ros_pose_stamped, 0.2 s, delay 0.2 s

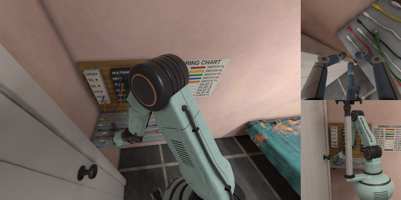R 410 271 910, 44 55 -71, 15 -82 -54, 25, tips 0 -21 147, 18 11 146, -18 10 147. Base. Head -25 43. Camera 47 175 1544, 66 -31 -69, -42 -91 0
pose: {position: {x: 0.4097, y: 0.2708, z: 0.9099}, orientation: {x: -0.925, y: -0.006, z: -0.240, w: 0.296}}
gripper: {position: 0.0252}
thumb: {thumb_x: 0.0000, thumb_y: -0.0206, thumb_z: 0.1469}
index: {index_x: 0.0177, index_y: 0.0106, index_z: 0.1464}
middle: {middle_x: -0.0177, middle_y: 0.0103, middle_z: 0.1467}
base: {forward: 0.0000, left: 0.0000, turn_left: 0.000}
head: {pan: -0.434, tilt: 0.759}

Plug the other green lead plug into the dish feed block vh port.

pose: {position: {x: 0.4400, y: 0.2722, z: 0.8974}, orientation: {x: -0.903, y: 0.141, z: -0.225, w: 0.339}}
thumb: {thumb_x: 0.0000, thumb_y: -0.0207, thumb_z: 0.1469}
index: {index_x: 0.0179, index_y: 0.0106, index_z: 0.1463}
middle: {middle_x: -0.0180, middle_y: 0.0100, middle_z: 0.1467}
